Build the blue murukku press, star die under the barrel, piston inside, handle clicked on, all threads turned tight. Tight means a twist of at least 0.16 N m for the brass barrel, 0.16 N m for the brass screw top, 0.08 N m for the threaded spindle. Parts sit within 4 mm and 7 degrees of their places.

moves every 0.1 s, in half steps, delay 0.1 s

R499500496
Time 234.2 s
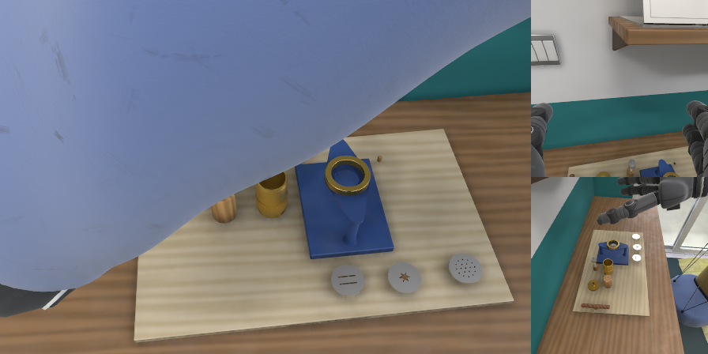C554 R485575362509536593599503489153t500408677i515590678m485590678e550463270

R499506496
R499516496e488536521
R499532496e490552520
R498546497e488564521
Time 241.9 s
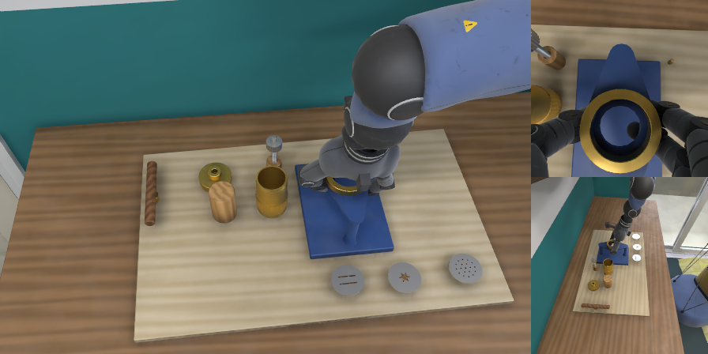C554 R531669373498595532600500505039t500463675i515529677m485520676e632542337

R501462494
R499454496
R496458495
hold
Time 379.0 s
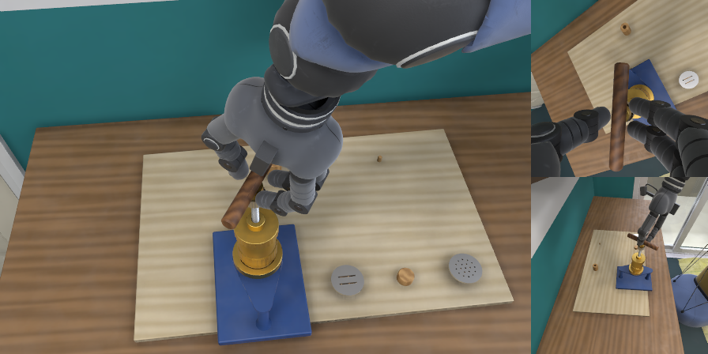C554 R496615337478594526585531458027t500474677i515524678m485524678e621506315

Ri500507500
hold
hold
hold
hold
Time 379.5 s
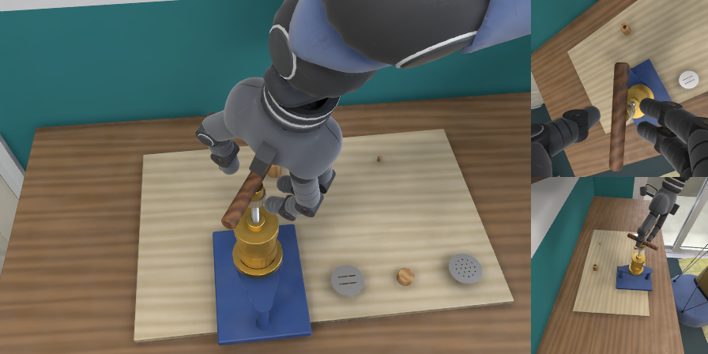C554 R496615337478594526585531458045t500465677i515533679m485533678e621506315

R499498496
R501482494t500492500i500508500m500509500
R501460492t500483500i500517500m500517500
R513432481t500484500m500516500
R529410465e530474473
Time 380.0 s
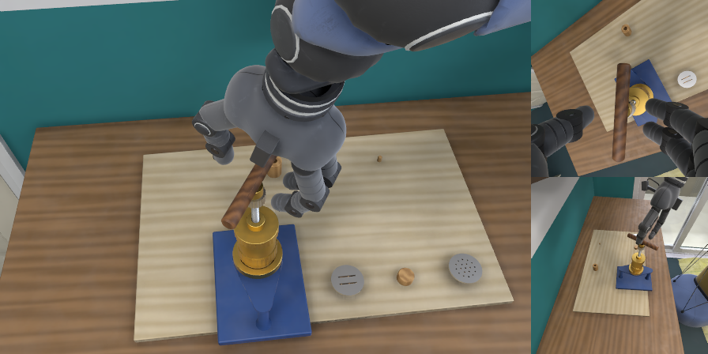C554 R497607336478594526585531458072t500452677i515546679m485546678e624503312

R544408448e544470466
R555416436e551474465
R553440437e546486474
R541462451e532494487
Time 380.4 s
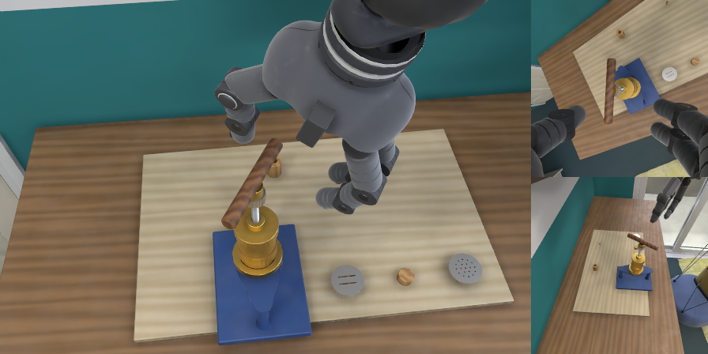C554 R507591325477594526585532459079t500448677i515550679m485550678e634496304

R524482468
hold
hold
hold
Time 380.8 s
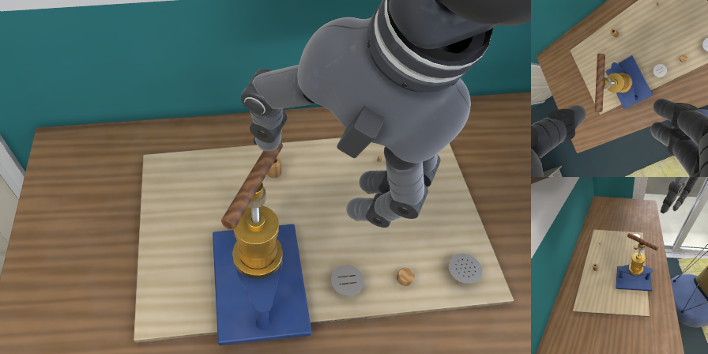C554 R511587320478594526585531459079t500448677i515550679m485550678e640494300

hold
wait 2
R498500494
hold
hold
